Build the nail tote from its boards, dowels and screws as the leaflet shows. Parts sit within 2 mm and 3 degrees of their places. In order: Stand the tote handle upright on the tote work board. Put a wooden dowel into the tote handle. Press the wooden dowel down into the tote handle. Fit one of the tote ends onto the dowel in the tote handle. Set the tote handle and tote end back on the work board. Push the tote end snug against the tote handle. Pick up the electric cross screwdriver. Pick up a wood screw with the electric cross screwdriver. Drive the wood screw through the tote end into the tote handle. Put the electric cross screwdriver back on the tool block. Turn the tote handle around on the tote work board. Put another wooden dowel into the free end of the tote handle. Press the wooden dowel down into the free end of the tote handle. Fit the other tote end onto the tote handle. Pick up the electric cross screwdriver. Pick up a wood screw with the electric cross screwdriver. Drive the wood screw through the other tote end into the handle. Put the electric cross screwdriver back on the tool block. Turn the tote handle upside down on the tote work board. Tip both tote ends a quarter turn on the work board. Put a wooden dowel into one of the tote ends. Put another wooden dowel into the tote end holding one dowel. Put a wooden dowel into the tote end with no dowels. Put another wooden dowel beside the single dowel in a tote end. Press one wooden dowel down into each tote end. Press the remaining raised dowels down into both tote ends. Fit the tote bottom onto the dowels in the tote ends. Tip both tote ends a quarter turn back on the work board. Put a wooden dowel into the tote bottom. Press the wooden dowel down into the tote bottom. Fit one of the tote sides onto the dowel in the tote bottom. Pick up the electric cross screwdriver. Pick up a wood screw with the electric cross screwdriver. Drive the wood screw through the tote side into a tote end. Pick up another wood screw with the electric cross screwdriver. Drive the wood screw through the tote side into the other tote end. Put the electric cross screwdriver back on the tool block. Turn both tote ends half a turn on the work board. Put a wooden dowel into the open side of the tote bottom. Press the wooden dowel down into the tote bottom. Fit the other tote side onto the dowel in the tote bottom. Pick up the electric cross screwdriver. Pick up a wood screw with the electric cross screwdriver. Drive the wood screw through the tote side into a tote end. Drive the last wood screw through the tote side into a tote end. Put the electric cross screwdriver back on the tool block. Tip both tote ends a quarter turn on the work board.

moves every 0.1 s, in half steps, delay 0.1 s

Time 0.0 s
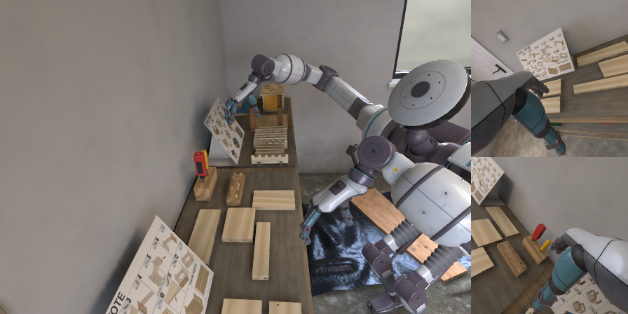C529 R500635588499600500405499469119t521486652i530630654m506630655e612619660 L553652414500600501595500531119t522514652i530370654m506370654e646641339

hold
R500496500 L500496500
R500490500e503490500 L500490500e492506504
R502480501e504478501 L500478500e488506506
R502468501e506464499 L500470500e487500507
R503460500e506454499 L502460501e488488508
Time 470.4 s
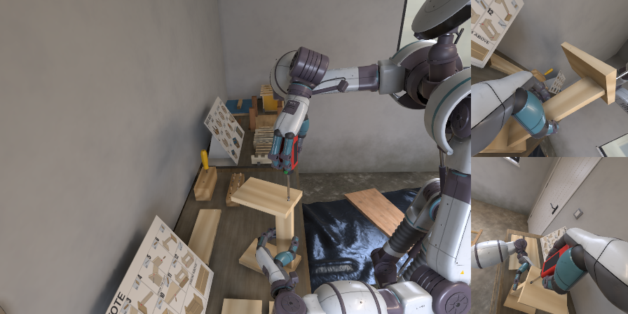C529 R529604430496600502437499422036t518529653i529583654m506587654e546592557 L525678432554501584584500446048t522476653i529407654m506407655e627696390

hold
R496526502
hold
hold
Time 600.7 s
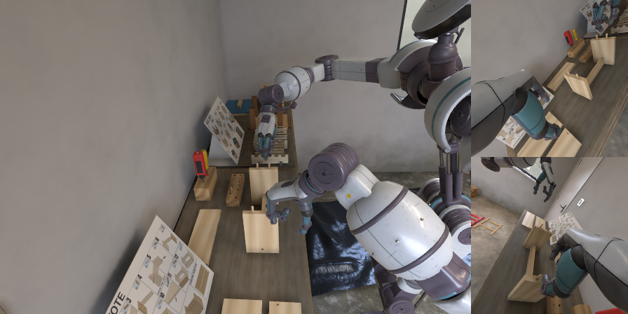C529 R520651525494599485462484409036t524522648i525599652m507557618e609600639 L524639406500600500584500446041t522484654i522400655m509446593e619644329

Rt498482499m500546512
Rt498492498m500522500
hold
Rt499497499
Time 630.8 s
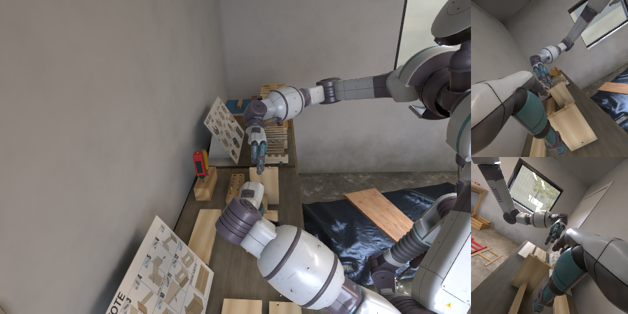C529 R511648492495588453490453413086t521486652i522630653m508554593e604618604 L504650433506588547491547412082t521514652i522376654m508446593e584666345

B495539500
B495541500
B495541501
B495542500
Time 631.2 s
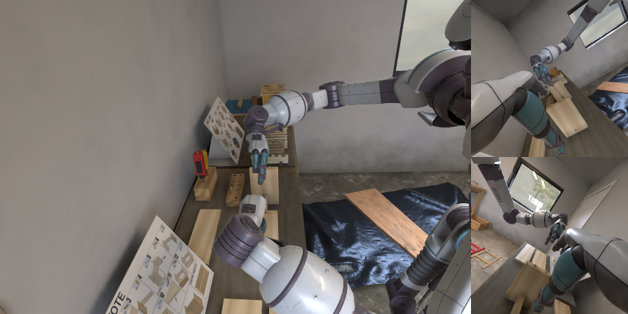C529 R511648476495588453490453412086t521486652i522630653m508554593e604618588 L504650417506588547491547412082t521514652i522376654m508446593e584666329

B495543500
B495543500
B495543501
B495544501
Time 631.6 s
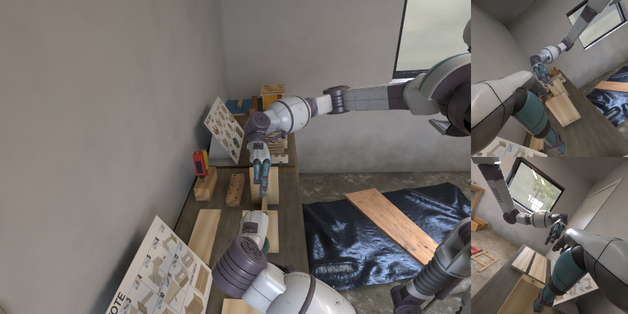C529 R511648458495588453490453412086t521486652i522630653m508554593e604618571 L504650399506588547491547412082t521514652i522376654m508446593e584666312

B495544500
B495543500
B495542500
B495542500
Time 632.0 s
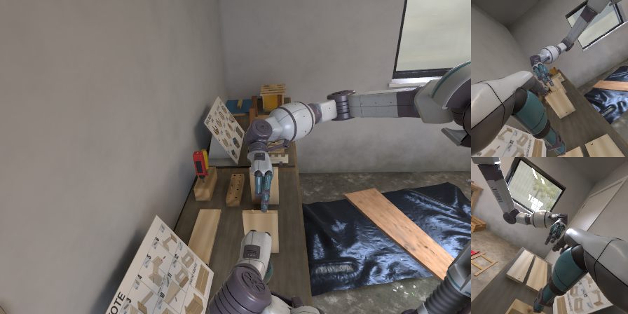C529 R511648441495588453490453412086t521486652i522630653m508554593e604618554 L504650382506588547491547412082t521514652i522376654m508446593e584666294

B496541500
B496540500
B496539501
B495538501
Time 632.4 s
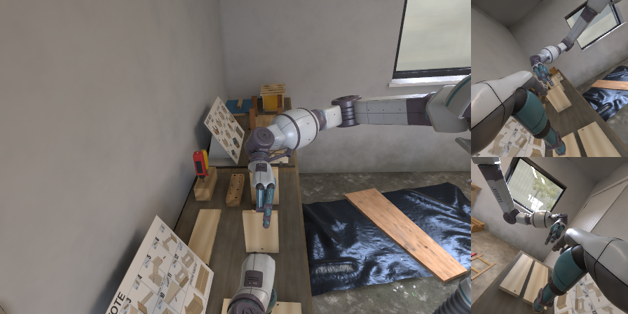C529 R511648424495588453490453412086t521486652i522630653m508554593e604618537 L504650365506588547491547412082t521514652i522376654m508446593e584666278

B496536500
B496534500
B496532500
B496530500
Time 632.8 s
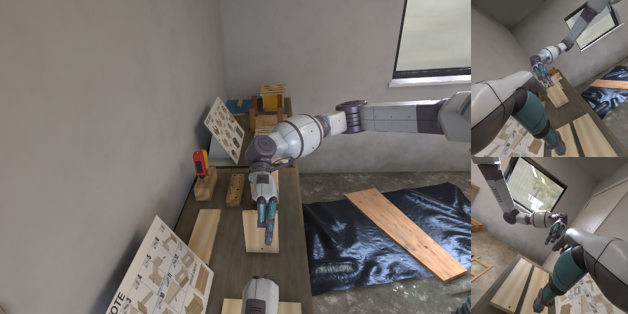C529 R511648409495588453490453412086t521486652i522630653m508554593e604618522 L504650350506588547491547412082t521514652i522376654m508446593e584666263

B497527500
B498525500
B498523501
B498521500
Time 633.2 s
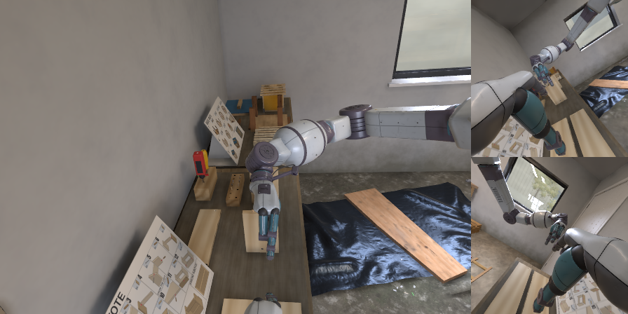C529 R511648398495588453490453412086t521486652i522630653m508554593e603618511 L504650339506588547491547412082t521514652i522376654m508446593e584666252

B498518500
B498515500
B498512500
B499509500
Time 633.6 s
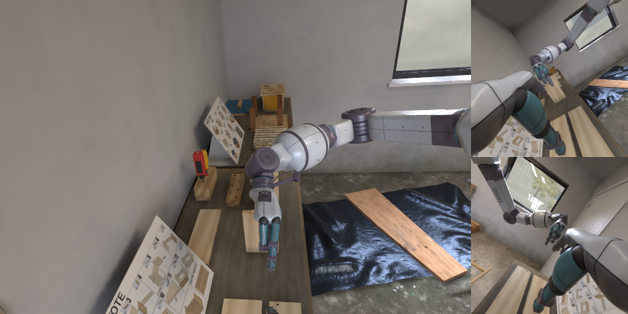C529 R511648390495588453490453412086t521486652i522630653m508554593e603618503 L504650331506588547491547412082t521514652i522376654m508446593e584666244

B499506500
B500503500
hold
hold
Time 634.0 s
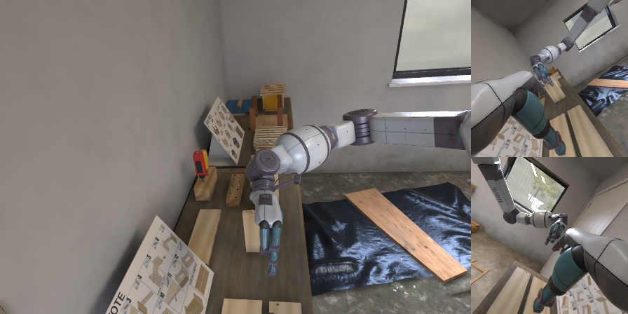C529 R511648387495588453490453412086t521486652i522630653m508554593e603618500 L504650328506588547491547412082t521514652i522376654m508446593e584666241

hold
hold
hold
hold
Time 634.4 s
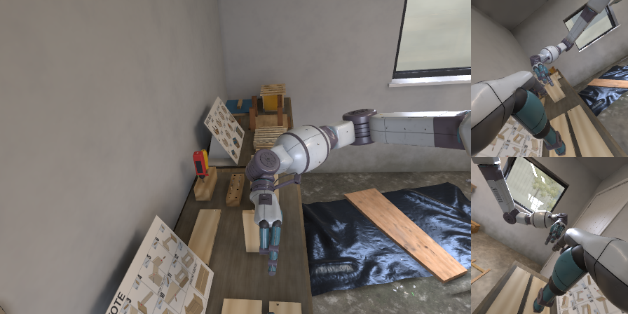C529 R511648388495588453490453412086t521486652i522630653m508554593e603618501 L504650329506588547491547412082t521514652i522376654m508446593e584666241

hold
hold
hold
hold
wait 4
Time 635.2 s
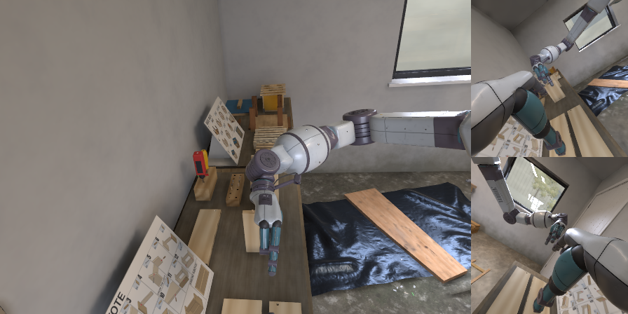C529 R511648387495588453490453412086t521486652i522630653m508554593e603618501 L504650328506588547491547412082t521514652i522376654m508446593e584666241

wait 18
R496506502504506495500t500504501i500497501 L496506499500494497500t500497501i500504500
R491514505506512489500t500507502i500494502 L491514498499486492500t500494501i500507500
R484526510509520482500t500510501i500491501 L483528496500476484500t500490501i500509500
R479536514513528474500t500511501i500489501 L477538494501466480500t500489501i500507499
R473540517517534470500t500511500i500489500 L472544493502460476500t499489500i499507499
